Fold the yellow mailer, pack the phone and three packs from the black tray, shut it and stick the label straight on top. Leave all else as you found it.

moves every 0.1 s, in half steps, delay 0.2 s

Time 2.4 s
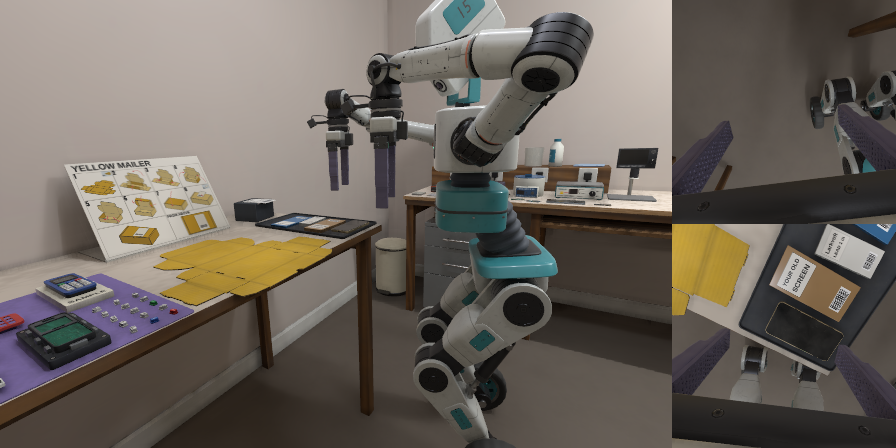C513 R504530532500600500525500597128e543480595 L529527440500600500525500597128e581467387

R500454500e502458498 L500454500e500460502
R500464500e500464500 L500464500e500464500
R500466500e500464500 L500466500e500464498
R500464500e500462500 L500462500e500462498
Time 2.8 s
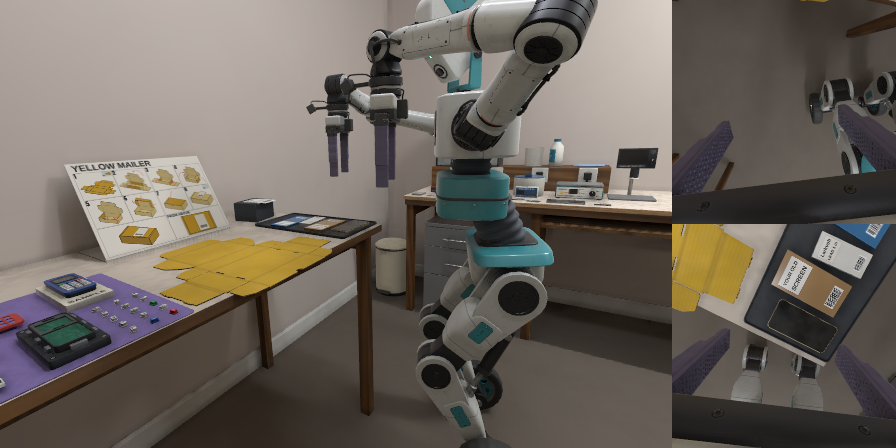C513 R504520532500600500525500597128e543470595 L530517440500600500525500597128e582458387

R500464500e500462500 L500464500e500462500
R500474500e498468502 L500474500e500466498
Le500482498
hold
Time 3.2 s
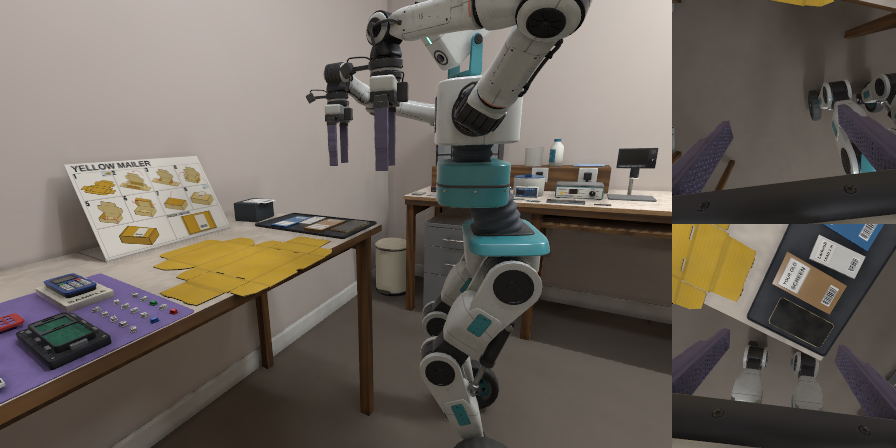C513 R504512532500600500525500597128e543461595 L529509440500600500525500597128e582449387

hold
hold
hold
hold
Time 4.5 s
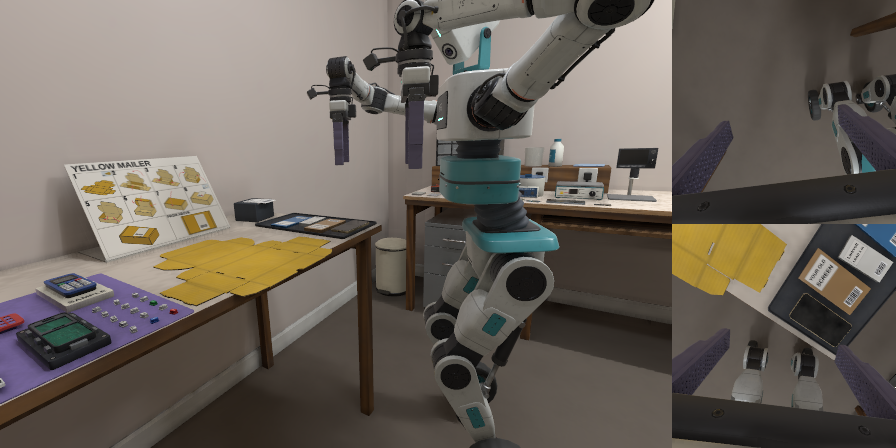C513 R507511517500600500512500599128e537459584 L544508429500600500512500599128e603447383

B483499568
B482499572
B482499575
B481499577
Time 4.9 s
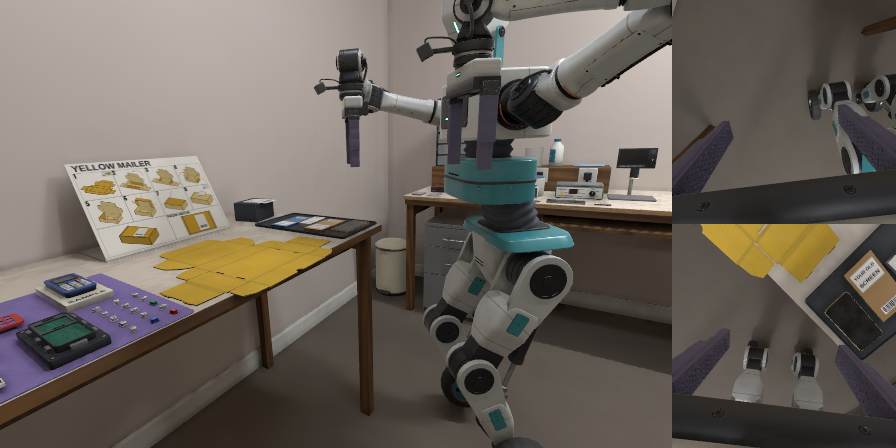C513 R515511496500600500493500600128e532459567 L569508417500600500493500600128e635447382

B480499579
B480498580
B481498580
R500500500 B481498578
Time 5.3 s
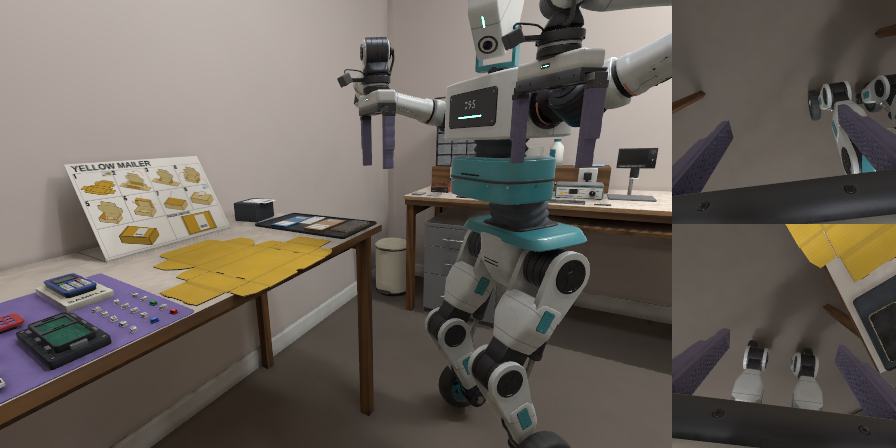C513 R530511472500600500469500595128e530459545 L601508408500600500469500595128e674447390

B481499577
B481499574
B482499571
B484499566
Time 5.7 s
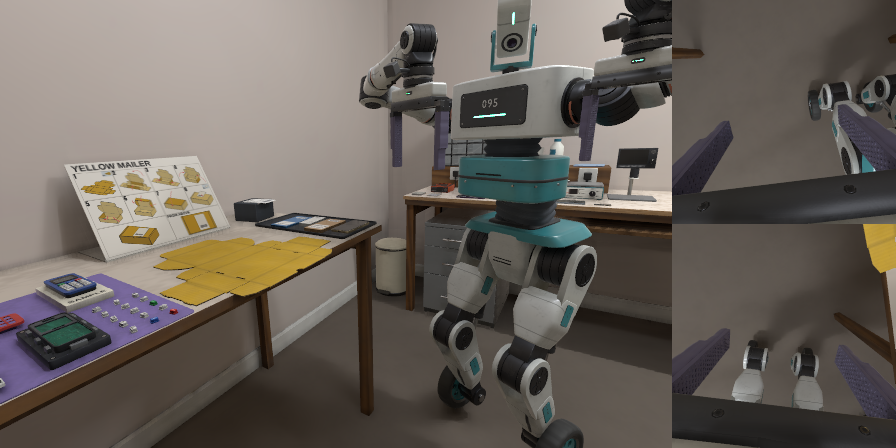C513 R552511452500600500447500585128e533459523 L636508407500600500447500585128e711447408

B485499561
R498500500 B486499555
B488499549
B490500542
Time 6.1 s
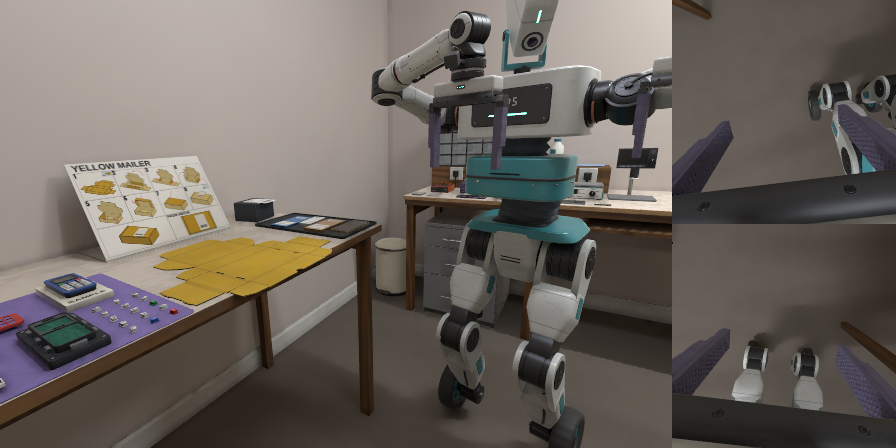C513 R573511439500600500430500572128e540459505 L665508413500600500430500572128e738447430

B492500535
B493500527
R498500500 L498500500 B495500519
B497500511
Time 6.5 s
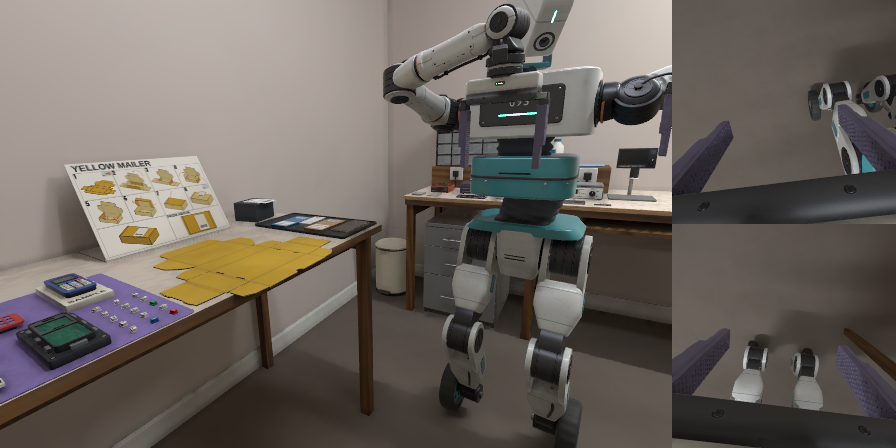C513 R588511434500600500421500562128e546459494 L683508420500600500421500562128e753447447

R498500500 L498500498 B500500504
B506500501
B513500502
B519500504
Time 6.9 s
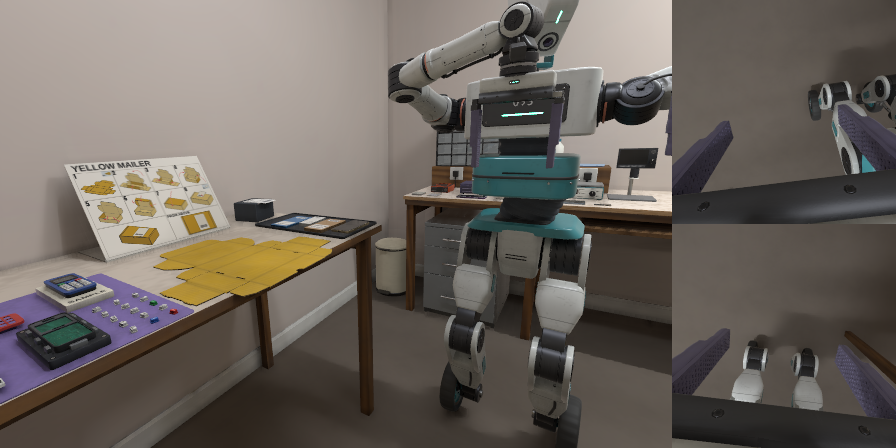C513 R592511433500600500419500559128e548459492 L687508423500600500419500559128e756447451

B526500505
B533500507
R498502498 B539500508
B544501509
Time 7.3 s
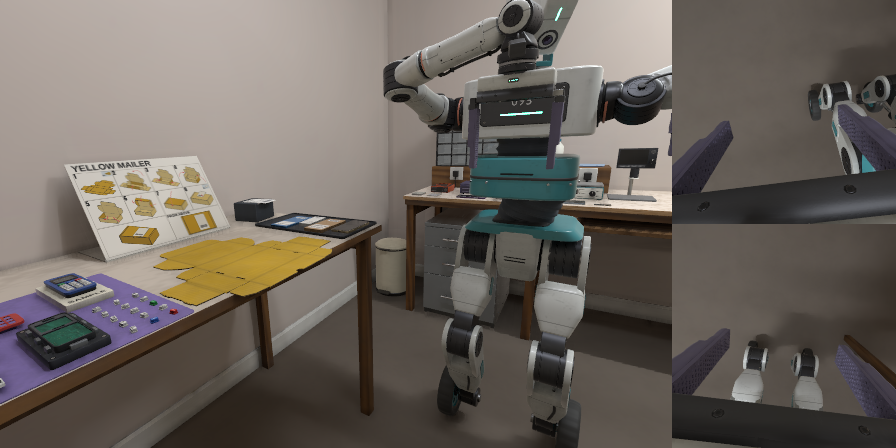C513 R589511426500600500418500558128e544459484 L684508417500600500418500558128e752447446

B549501510
B554501512
B558500512
B562500513
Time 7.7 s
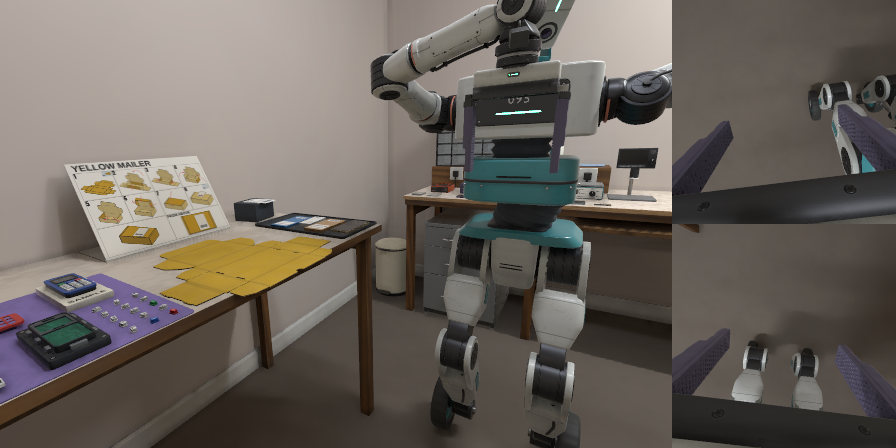C513 R580511408500600500417500555128e534459465 L675508402500600500417500556128e743447433

B565501514
B567501514
B569501514
B570501514
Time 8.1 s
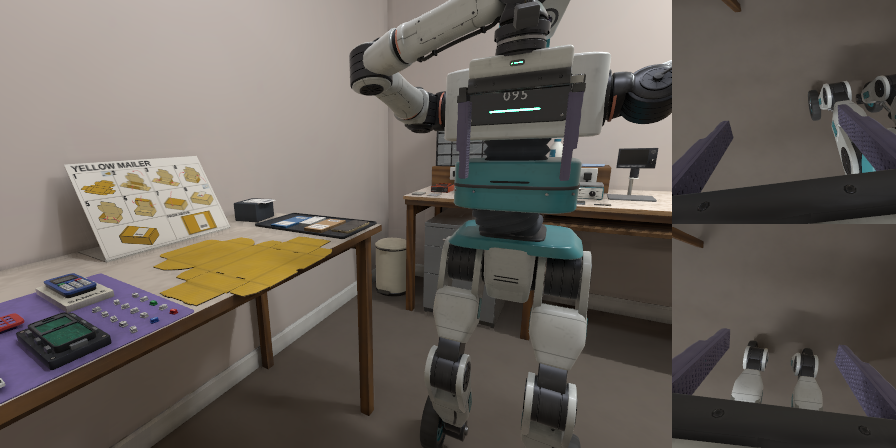C513 R569511383500600500415500552128e520459438 L664508380500600500415500552128e731447414

B570501515
B569501515
B568501514
B566501513
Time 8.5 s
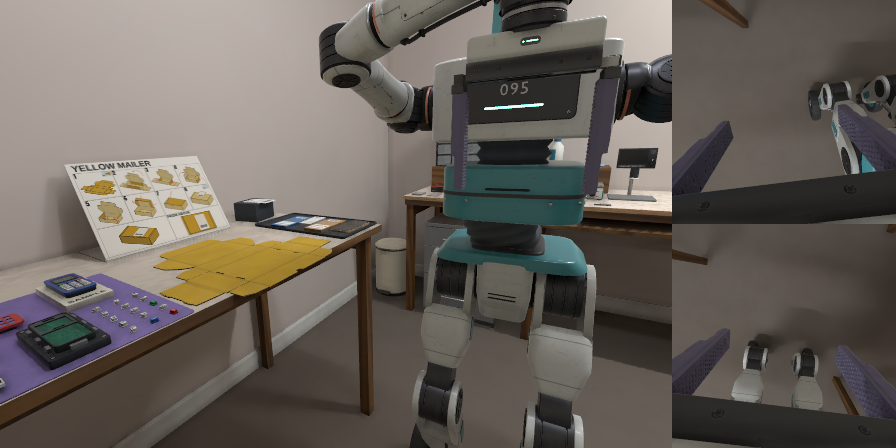C513 R558511353500600500412500548128e507459406 L653508355500600500412500548128e719447392

B564501513
B560501513
B556500512
B552500511
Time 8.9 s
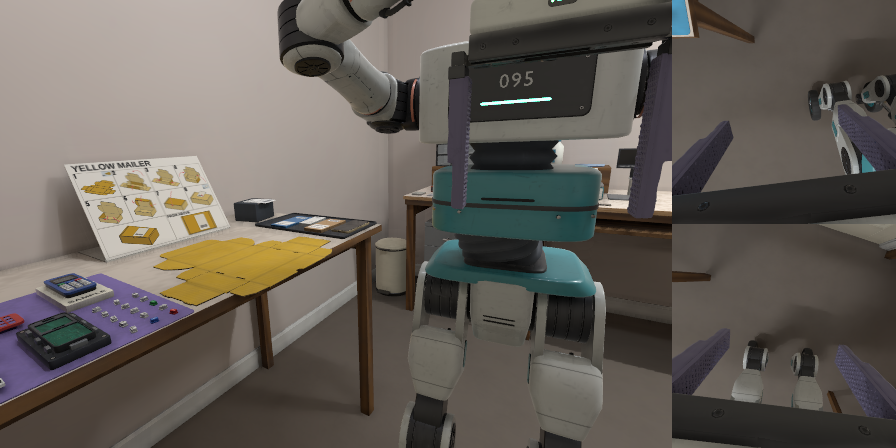C513 R548511325500600500410500544128e495459376 L644508331500600500410500544128e707447371

B547500510
B542501508
B536501507
B529500506
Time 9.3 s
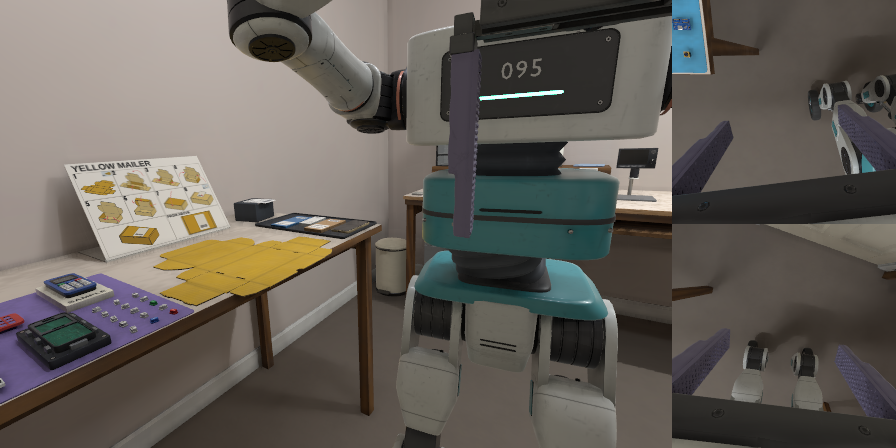C513 R542511302500600500409500541128e487459351 L637508311500600500409500541128e699447353

B522500505
B516500503
B509500502
B503500500
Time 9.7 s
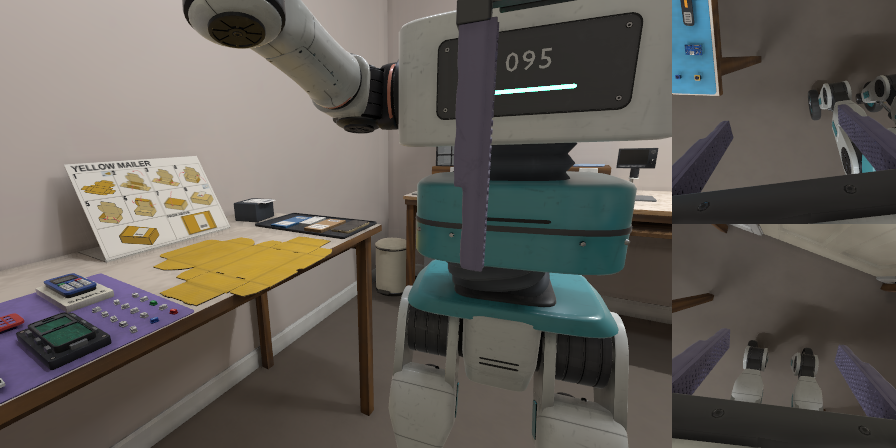C513 R538511289500600500408500539128e483459337 L633508300500600500408500539128e695447343

B500500496
B499500490
B500500483
B501500477
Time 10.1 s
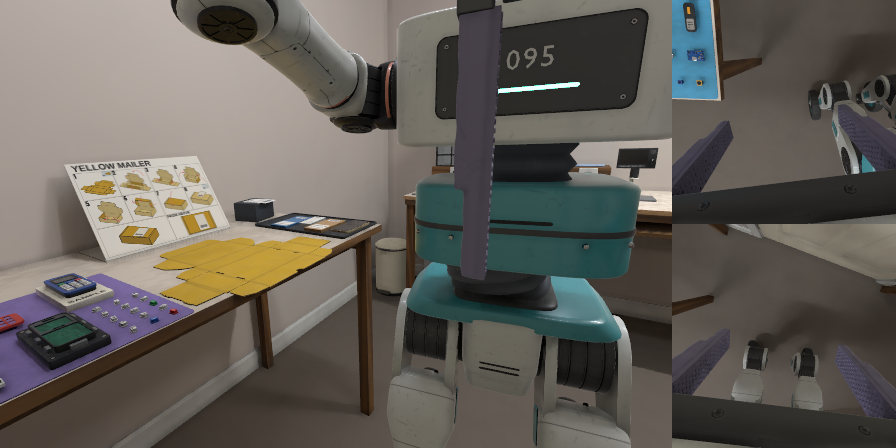C513 R538511287500600500408500540128e482459335 L632508298500600500408500540128e694447341

B501500472
B500500467
L498500500 B500500461
B500500456
